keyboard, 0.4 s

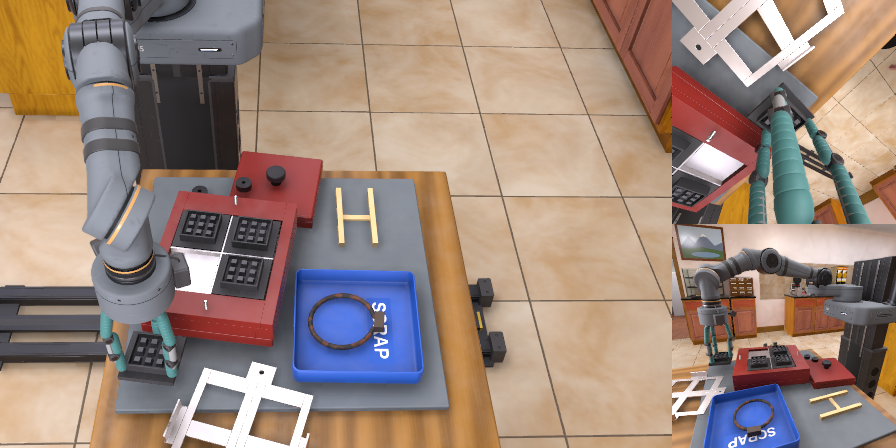R -226 968 636, 0 100 -1, -11 -1 -99, 69. Base. Camera 1895, 3 73 68, 100 -5 0

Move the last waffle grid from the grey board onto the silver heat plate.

> d13 r62 w53 i1 l1 x10
